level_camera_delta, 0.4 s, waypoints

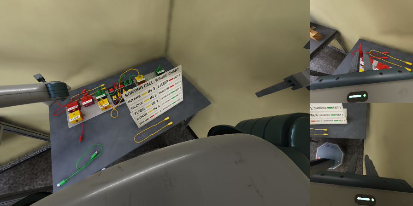R 493 377 286, -10 97 23, 92 0 40, 28. L -605 514 362, -71 62 32, 42 1 91, 13. Base. Head -19 58. Camera 1524, 0 85 52, 100 0 0

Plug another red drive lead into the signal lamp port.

R500500500500500500500 L481583541508490517487
